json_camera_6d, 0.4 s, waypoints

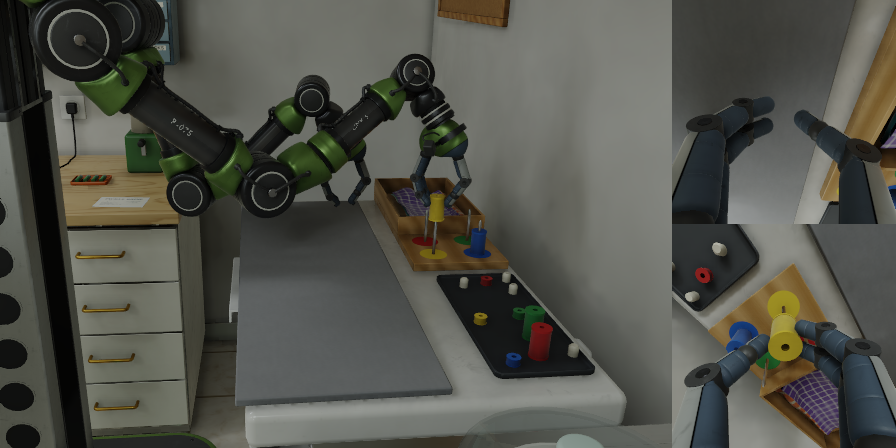R 198 -49 1270, -3 94 34, -92 -16 36, 21, tips 0 -20 145, 12 19 147, -12 17 147. L 17 -57 1445, -2 94 34, 99 -3 13, 19, tips 0 18 145, 12 -17 146, -12 -17 146. Base. Camera 513, 2 -94 -34
{"right": {"position": [0.198, -0.049, 1.270], "rotation": [-0.399, 0.300, -0.867, -0.917, -0.163, 0.365], "gripper": 0.021, "thumb": [0.000, -0.020, 0.145], "index": [0.012, 0.019, 0.147], "middle": [-0.012, 0.017, 0.147]}, "left": {"position": [0.017, -0.057, 1.445], "rotation": [-0.130, -0.337, 0.932, 0.991, -0.026, 0.129], "gripper": 0.019, "thumb": [0.000, 0.018, 0.145], "index": [0.012, -0.017, 0.146], "middle": [-0.012, -0.017, 0.146]}, "base": [0.000, 0.000, 0.000]}

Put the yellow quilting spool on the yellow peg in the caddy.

{"right": {"position": [0.197, -0.045, 1.270], "rotation": [-0.399, 0.303, -0.866, -0.916, -0.175, 0.361], "gripper": 0.006, "thumb": [0.000, -0.011, 0.142], "index": [0.012, 0.009, 0.144], "middle": [-0.012, 0.012, 0.145]}, "left": {"position": [0.017, -0.057, 1.445], "rotation": [-0.130, -0.339, 0.932, 0.991, -0.025, 0.129], "gripper": 0.019, "thumb": [0.000, 0.018, 0.145], "index": [0.012, -0.017, 0.146], "middle": [-0.012, -0.017, 0.146]}, "base": [0.000, 0.000, 0.000]}
